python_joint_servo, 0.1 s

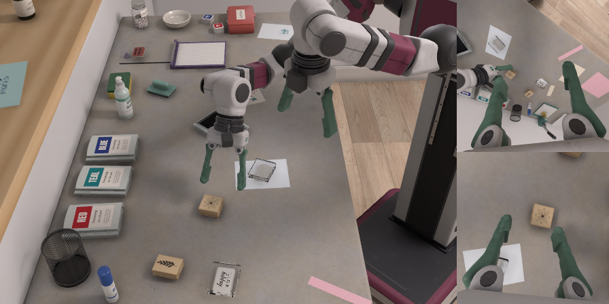R joints 39 27 65 -140 79 -28, 604 -225 71, 43 24 -87, 48 -88 -1, 74. L joints 100 -2 23 -159 115 -151, 526 -55 306, 0 0 -100, 0 100 0, 100. Torso joints 698. Camera 1176 451 964, -49 -56 -67, -72 69 -5
right.servo_j([0.686, 0.477, 1.131, -2.442, 1.375, -0.486])
right.gripper.move(0.074)
left.servo_j([1.742, -0.028, 0.402, -2.767, 2.007, -2.632])
left.gripper.move(0.100)
torso.move(0.698)

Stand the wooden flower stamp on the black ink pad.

right.servo_j([0.757, 0.468, 0.933, -2.388, 1.227, -0.607])
left.servo_j([1.742, -0.028, 0.401, -2.766, 2.007, -2.632])
